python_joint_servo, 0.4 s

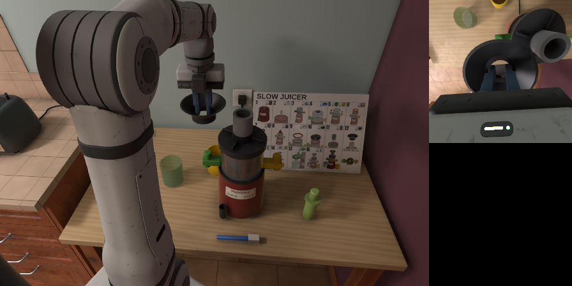R joints -21 3 104 0 74 -5, 456 149 404, 0 0 -100, 44 -90 0, 18. Torso joints 509. Base. Camera -56 -226 816, 64 43 -64, 53 -85 -4
arm.servo_j([-0.358, 0.052, 1.808, 0.003, 1.284, -0.096])
arm.gripper.move(0.018)
torso.move(0.509)
base.move(0.000, 0.000, 0.000)

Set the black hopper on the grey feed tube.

arm.servo_j([-0.176, 0.130, 1.598, -0.004, 1.416, -0.277])
arm.gripper.move(0.020)
